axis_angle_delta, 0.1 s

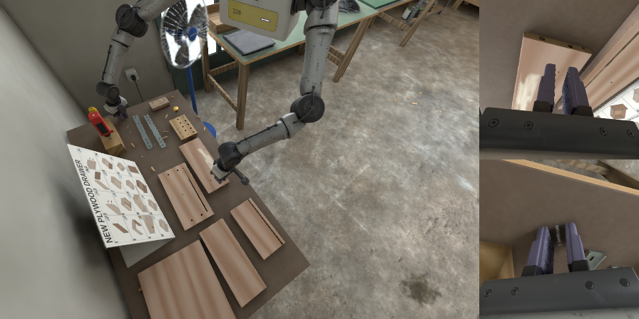R 475 -536 794, -1 0 -100, -99 11 1, 19. L 589 119 858, 15 -17 -97, 93 -32 20, 13. Base. Camera 961 343 1700, -50 -19 -85, -43 90 5

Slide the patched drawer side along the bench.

right position: 0.0 0.0 0.0
left position: 0.0 -2.8 -0.2; rotation: 0.08 -0.43 -0.90 18.4; gripper: 0.0
base: 0.0 0.0 0.0
